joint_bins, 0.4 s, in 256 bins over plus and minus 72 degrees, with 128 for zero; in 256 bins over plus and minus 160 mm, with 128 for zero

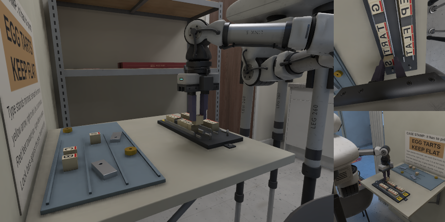R joints -78 98 75 132 74 95 35, 577 65 67, 0 0 -100, -100 0 0, 25. Torso joints 587. Base. Camera 913 515 194, -45 -87 -20, -88 47 -2

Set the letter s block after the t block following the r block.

128 126 132 129 132 126 128 35 128 128 128 128
